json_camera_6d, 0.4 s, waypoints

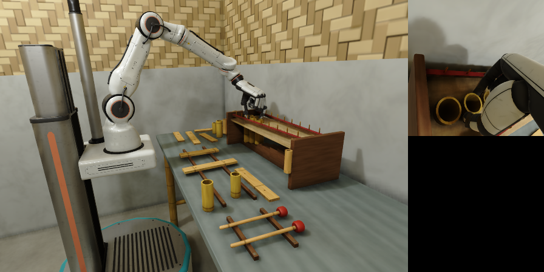R 261 -102 1210, 5 96 29, 93 6 -36, 23, tips 21 36 176, 21 98 178, 9 63 90, -14 60 80, -31 59 73. Base. Camera 434, -4 -96 -29
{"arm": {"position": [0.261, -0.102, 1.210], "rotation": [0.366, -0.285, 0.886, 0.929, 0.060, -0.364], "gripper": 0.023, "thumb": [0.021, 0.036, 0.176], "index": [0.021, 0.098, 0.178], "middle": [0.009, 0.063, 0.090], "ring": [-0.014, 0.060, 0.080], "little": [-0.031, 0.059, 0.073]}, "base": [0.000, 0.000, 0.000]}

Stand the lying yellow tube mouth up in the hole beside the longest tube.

{"arm": {"position": [0.261, -0.102, 1.210], "rotation": [0.373, -0.274, 0.886, 0.927, 0.065, -0.370], "gripper": 0.027, "thumb": [0.021, 0.033, 0.176], "index": [0.021, 0.100, 0.178], "middle": [0.009, 0.063, 0.090], "ring": [-0.014, 0.059, 0.080], "little": [-0.030, 0.059, 0.073]}, "base": [0.000, 0.000, 0.000]}
